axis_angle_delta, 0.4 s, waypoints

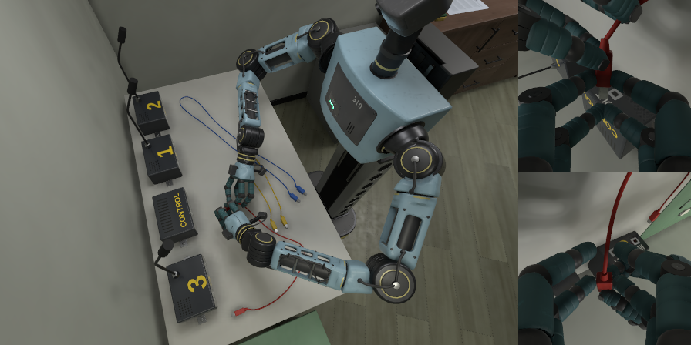R 478 65 93, 47 66 -58, -34 75 57, 14, tips 19 -15 131, 19 16 131, -19 16 131, -19 -16 131. L 531 86 107, 26 -79 -55, 0 57 -82, 6, tips 19 10 129, 19 -12 130, -19 -4 130, -19 4 129. Base. Camera 548 380 903, -20 -43 -88, -93 36 3

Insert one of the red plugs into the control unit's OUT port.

right position: 0.2 0.4 -0.3; rotation: 0.50 -0.66 0.56 0.3; gripper: 0.0; thumb: 0.0 0.8 0.0; index: 0.0 -0.8 0.0; middle: 0.0 0.0 0.0; ring: 0.0 -0.1 0.0
left position: 0.0 0.0 0.0; gripper: 0.0; thumb: 0.0 -3.7 -3.0; index: 0.0 5.0 -5.9; middle: 0.0 4.6 -6.0; ring: 0.0 -4.5 -5.8
base: 0.0 0.0 0.0
